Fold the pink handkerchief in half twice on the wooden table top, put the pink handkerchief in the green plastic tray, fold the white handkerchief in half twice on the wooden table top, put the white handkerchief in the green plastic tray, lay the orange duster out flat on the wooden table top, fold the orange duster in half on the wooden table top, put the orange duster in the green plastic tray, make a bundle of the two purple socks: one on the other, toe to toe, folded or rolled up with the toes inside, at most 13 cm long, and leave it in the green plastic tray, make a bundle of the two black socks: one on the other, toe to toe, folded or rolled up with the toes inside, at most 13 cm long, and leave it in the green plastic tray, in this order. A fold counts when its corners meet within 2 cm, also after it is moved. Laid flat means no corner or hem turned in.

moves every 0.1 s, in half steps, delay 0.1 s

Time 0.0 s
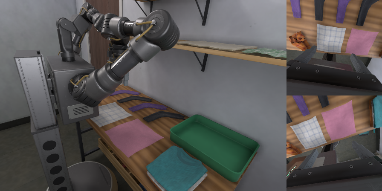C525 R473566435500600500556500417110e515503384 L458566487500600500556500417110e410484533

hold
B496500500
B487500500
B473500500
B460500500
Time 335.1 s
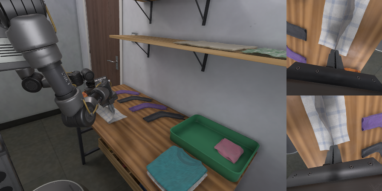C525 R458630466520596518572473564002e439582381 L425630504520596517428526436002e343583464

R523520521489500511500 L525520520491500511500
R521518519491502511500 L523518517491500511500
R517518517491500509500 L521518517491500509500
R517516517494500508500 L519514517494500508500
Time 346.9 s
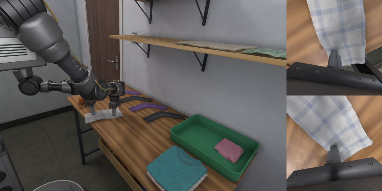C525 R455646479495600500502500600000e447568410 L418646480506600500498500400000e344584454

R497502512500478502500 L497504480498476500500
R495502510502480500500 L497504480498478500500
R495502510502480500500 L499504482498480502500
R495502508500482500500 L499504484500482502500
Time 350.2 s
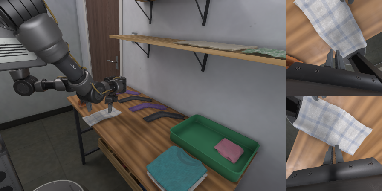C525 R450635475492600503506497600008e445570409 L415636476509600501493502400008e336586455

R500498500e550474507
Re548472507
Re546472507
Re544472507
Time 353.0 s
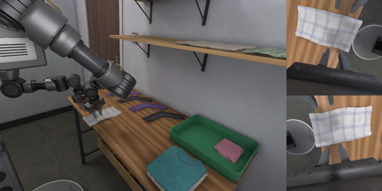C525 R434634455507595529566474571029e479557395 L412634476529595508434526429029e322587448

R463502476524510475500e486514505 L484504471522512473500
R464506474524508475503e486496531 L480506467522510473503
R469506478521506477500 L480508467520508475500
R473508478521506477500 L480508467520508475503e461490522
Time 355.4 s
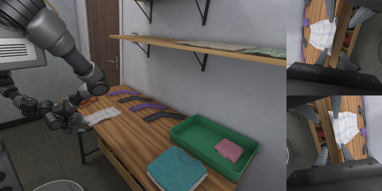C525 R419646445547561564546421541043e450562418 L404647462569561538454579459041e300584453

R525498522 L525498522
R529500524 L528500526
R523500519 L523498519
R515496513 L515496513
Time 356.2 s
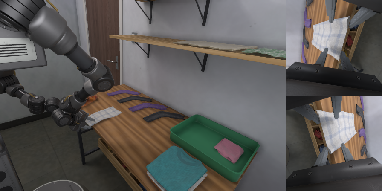C525 R425644450547561564546421541043e454558420 L411645467569561538454579459041e304585456

hold
hold
R498500498500500500488 L500500498500500500490
R496502496500500500478 L498502496500500500480
L496502496
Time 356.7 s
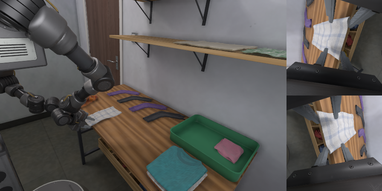C525 R425644450547561564546421541042e454558420 L410645467569561538454579459041e304585456

R496502498500500500483 L496502498500500500473
R496502498 L496502498
R496504496500500500495 L496504498500500500490
R496504496500500500495 L496504498
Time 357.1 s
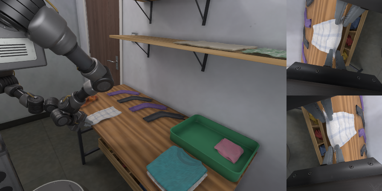C525 R424644450547561564546421541011e454558420 L410645466569561538454579459010e303585456

R496502498500500500495 L496502498
hold
R500500500
hold
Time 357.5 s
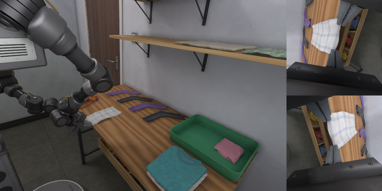C525 R424645449547561564546421541002e453559420 L409645466569561538454579459002e303584455

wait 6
Le505500512
Le510500525
Le514500533
R500498500 L500498500e512498531
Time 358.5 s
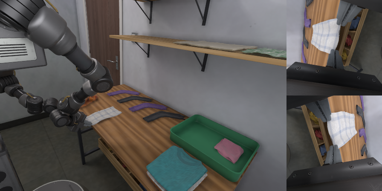C525 R424645449547561564546421541002e453559420 L409645466570561538454579459002e304584458

R502492502498500502500 L504490500498500502500
R504484504498500504500 L504484502496500504500
R506480504496500506500 L506480504496500504500
R506478504496500506500 L506478506496500504500
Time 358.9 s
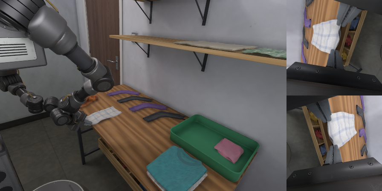C525 R424643450546562564547422542002e455558420 L409644466569562538453577458002e305584462

R507478508496500506500 L508478506496500506500
R509476511496498506500 L509476509496500506500
R513474513496498506500 L513476511495500508500
R515474517494500506500 L515474515494500508500
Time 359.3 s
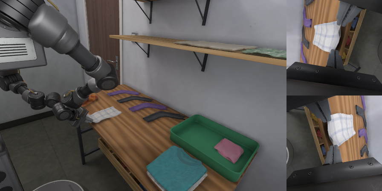C525 R425639451543566562550426544002e461555419 L411639468566566536450574456002e305584464

R519474519494500508500 L519472519494500508500
R523474521493500510500 L521474523492500507500
R524474526493498510500 L525476524491498509500
R526478528489498511500 L526476528489498511500
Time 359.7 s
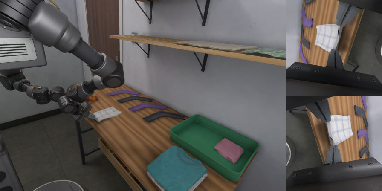C525 R429633455539571559554430548002e469551417 L414634471563571533446570452002e308584468

R528480532489498511500 L530478528489500511500
R534482532489500513500 L534480534489500513500
R534486534489500513500 L536486534487500513500
R536490536487498515500e527488480 L534492536487498515500
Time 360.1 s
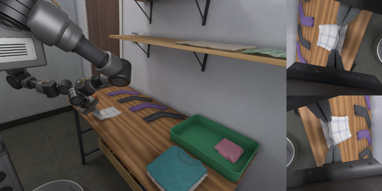C525 R435629461533578554558439553002e478548411 L420630477557578528441562447002e314583473

R536496538487498515500e520482493 L536496538487498515500
R538500538487498515500e518476501 L536500538487498515500
R536504536487500515500e514478505 L534504536485500513500
R536506534487500515500 L532506534487500513500
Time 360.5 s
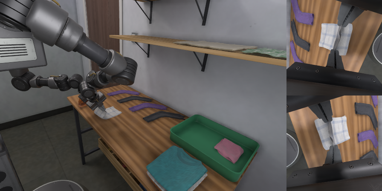C525 R442628468524585547563450559002e482544408 L427629485548585521436550441002e324585469

R532510532487500513500 L530510530487500513500
R530514530487498513500 L528514530487498515500
R524518530487498513500 L526520528487498515500
R524520526489500513500 L524520526489498513500
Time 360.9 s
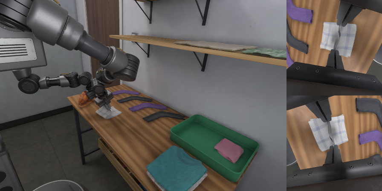C525 R449631476514592537568463564002e484541411 L434631492538592511432536436002e342584461

R523518523489500511500 L521518521489500511500
R521518519489498511500 L519516521491500509500
R517516519489498509500 L517516519491500509500
R515514517491500509500 L515514517491500509500
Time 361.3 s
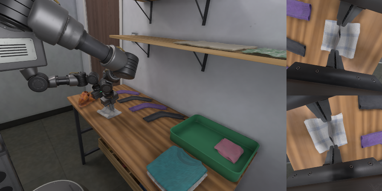C525 R453634480507595531570473566002e482540413 L438635496532595506430527434002e350582462

R513514515491500509500 L513514515491500509500
R513514513491500509500 L513512513491500509500
R513512513492500507500 L511512513491498509500
R509510511494500506500 L509510511494498508500
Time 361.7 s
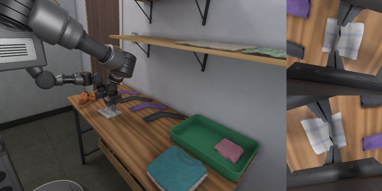C525 R456637483501597525571482568002e479540417 L441638499525597500429518432002e358579466

hold
R502502500
L500500498
R500498500500500502500
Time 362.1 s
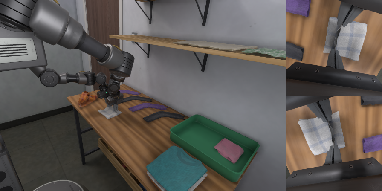C525 R458639485498597522571486569002e477540419 L442639501522598497429514431002e362577468

L500500500
hold
hold
hold
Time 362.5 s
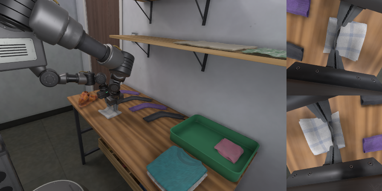C525 R458639485498597522572486569002e478540419 L442639501522598497429514431002e362577468

hold
R498500498
hold
hold
hold
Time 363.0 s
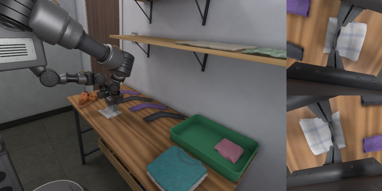C525 R457639485498597522571486569002e478540419 L442639501522598497429514431002e362577468

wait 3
R502500502498500502500 L502500502498502502500
R504502506496502504500 L506502504496502504500
R505504508496502504500 L509504509494502506500
R507508508494504506500 L509506513494502508500
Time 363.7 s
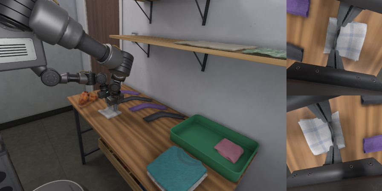C525 R458639485496598520572489568002e477540420 L443640501520598495428512432002e364576469

R509510509494504508500 L509508513494504508500
R507510508491504509500 L509510509494504508500
R506508504494504508500 L508508506494504508500
R502506504496502506500 L504506504494502506500
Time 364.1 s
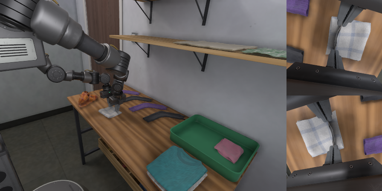C525 R459641487491598516574496567002e473540424 L445642503515598490426505433002e370571473

L502504502
L502502500500500502500
hold
hold
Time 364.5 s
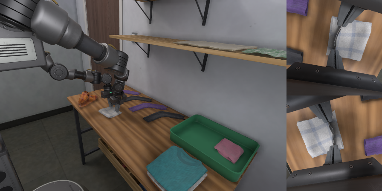C525 R460641487490598515575498567002e470540425 L445642504513598488425502434002e373569476

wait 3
L498500502
hold
hold
L500502500
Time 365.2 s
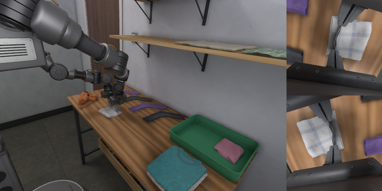C525 R460641487490598515575498567002e470540425 L445642504513599488425502434002e372569476

hold
hold
hold
L504500502
L504500504
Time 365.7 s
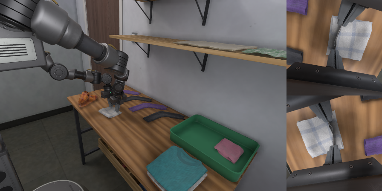C525 R460641487490598515575498567002e470540425 L445642504513599488425502434002e373569476

L504498502
hold
hold
hold
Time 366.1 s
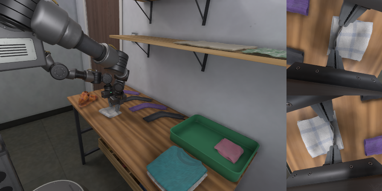C525 R460641487490598515575498567002e470540425 L446642504513599488425502434002e373568476

R502502502502500498510 L502500502502500498510
R506500504502500496512 L506498504502500496512
R506500504504500494500 L506498506504500494500
R506496504504500494500 L506498504504500494500
L502500502
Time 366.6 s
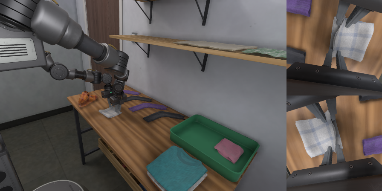C525 R461641488492598517575495566014e471540425 L447642505515598491425505434014e372569476

R502498500502500498500
hold
hold
hold
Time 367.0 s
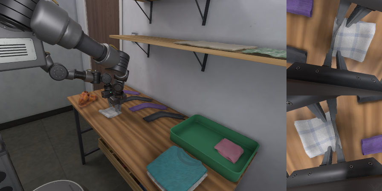C525 R461641488494598518574493566014e472540424 L447642506516598491425507434014e372569476

R500500500
hold
L498498498
hold
hold
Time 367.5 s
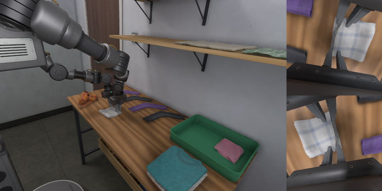C525 R461641488493598518574493566014e472540424 L447642505516598491425506434014e372569476

hold
R504496504504500494508 L506496504504500494508
R508492506509500491513 L510492507509500491513
R510486507511500489500 L508488506511500489500
R508482505511500489500e523488487 L506482506511500487504
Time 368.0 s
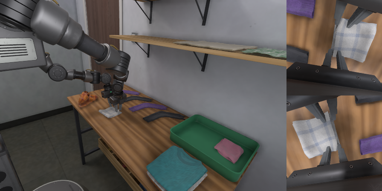C525 R462640489497598520574489566027e473540423 L448641506519598494426511434024e370570475

R506474504511502487500 L502474504511500487500
R504470502511500489500 L500468504511500489500
R500470496509500491500 L496470502509500491500
R499472490 L492474499
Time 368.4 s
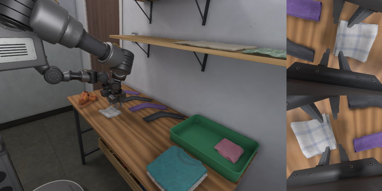C525 R463636490505596528573478565027e478537420 L448636507528596501427522435028e365574473

R493478484502500496500 L484478493502500496500
R489482481 L479482491502500498500
R485486479502500498500 L473488488502500498500
R485488479 L473490488
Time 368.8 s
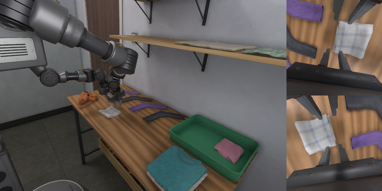C525 R462631487508595530572474564027e482536417 L446632506531595504428526436028e360577469

R485492479 L477492486
R487496481500500500500 L481494489
L488498493
L494500498500500498500
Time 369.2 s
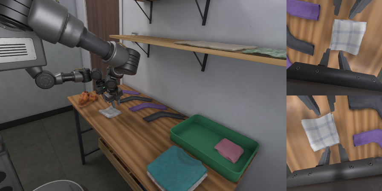C525 R459629483509595531572473564027e485536414 L441630504531595505428527436028e356580465

L500500500
hold
hold
hold
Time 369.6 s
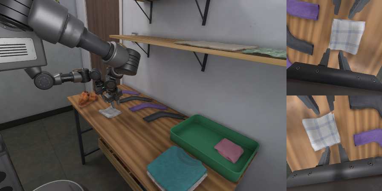C525 R459629483508595531572473564027e485536414 L440630503532595505428528436028e355580465

hold
L502500500
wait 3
R498500500500506500503 L492498503502500500500
R498500502498512500500 L484496507
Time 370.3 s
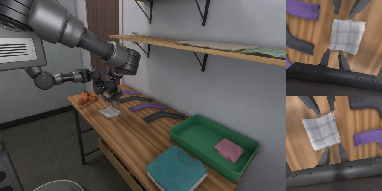C525 R459629483508595531572473564027e484536414 L441630503532595505428528436028e355580465

R498500504496514502500 L475496508502500502500
R498498506496516502500 L475496508
R498500504496518502500 L473498508502500500500
R498500504496518504504 L473498508502500500500
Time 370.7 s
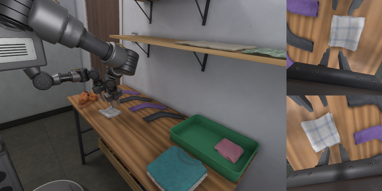C525 R458629483511595528579475556030e482537416 L436629505531595506428528436028e352581464

R498500504496520504500 L471496510
R498500504496522504500 L469496510504498502500
R498500506496526504500 L465496510
R495500508494526504504 L463494512504500500500
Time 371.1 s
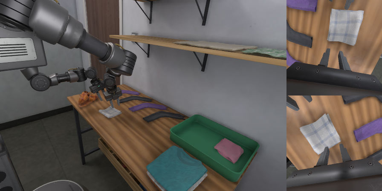C525 R458629484512596524586478546034e479538418 L431628507531595508428529436028e349582463

R495498508494528504500 L461494510502500500500
R495498508492530503503 L459496509504498500503
R497500508492532503500 L459496507504498502500
R495500510494534506503 L459496507504498502500
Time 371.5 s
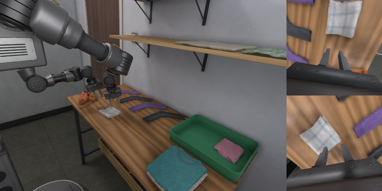C525 R457629486513598517594482530041e475539422 L423627509531595510429530437028e345584460

R495500512494536506500 L462496504504500500500
R497500512496536506504 L462498502504500498500
R495502514496538506500 L462498500506500496500
R497502514497538508503 L464496500506498496500
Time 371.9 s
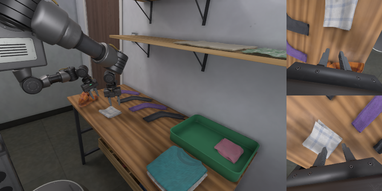C525 R456629488512599509599488503048e467539429 L414627510531594513429532437031e338585455

R495504516497538508500 L464498500506500496503
R495504516499536508503 L466498500504500496500
R495506516500536506500 L468498496504500496500
R497506514498534506503 L470496496504498496500
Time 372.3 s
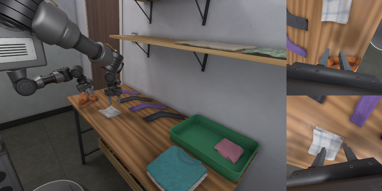C525 R455630491509599505598492480054e462539432 L408626510533593517430536438034e333586452

R495508512498534506500 L470498494504498498500
R497508512500532506503 L470500494504500498500
R497510510500530506500 L472498494504500496500
R497510510500528506500 L472498492504500496500
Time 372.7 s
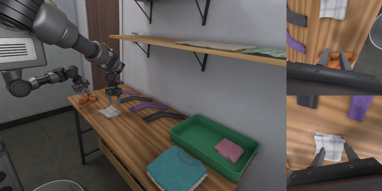C525 R455631493505600502591496458060e456538436 L402626509535592520431539439034e328587448

R499508508498526504500 L475498490504500498500
R501508508500524504504 L476500492504500498503
R500508506500522504500 L476500492
R500510502500518504500 L476500492502500498500
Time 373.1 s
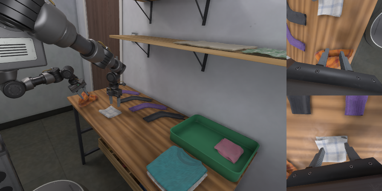C525 R455633495502600501581499441064e448536441 L397625507536590522432542440037e321587445

R500512502500512502500 L479500489502500496500e473498478
R500516498 L477500488504500496503e465496482
R496520498500502500500 L475500488504500496500
R500520500 L477500488504500496500
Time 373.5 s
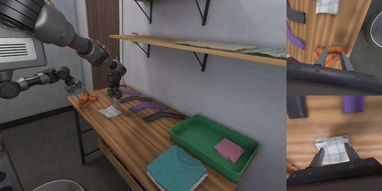C525 R454636496500600500575500434064e443535443 L392625505538589524433545441040e316586441

R502516500 L483500491
R502506500 L494500496
R500500502500500500500
R500500500
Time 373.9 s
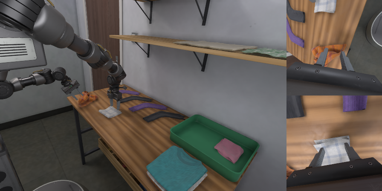C525 R454639495500600500575500434064e444537441 L389625503540588526434547442040e311585439

hold
hold
R500504500e506510492
R500510500e507516488
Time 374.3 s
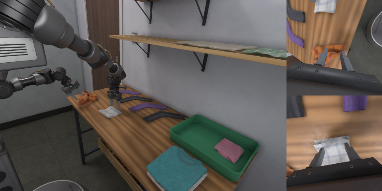C525 R454639495500600500575500434064e444537441 L389625504540588526434547442040e311585439

R500516500e503518488
R502518502
R500522500
R498522500
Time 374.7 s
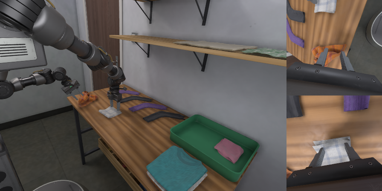C525 R455641496500600500575500434064e445540439 L389625504540588526434547442040e311585439

R500518500
R500514500
hold
hold
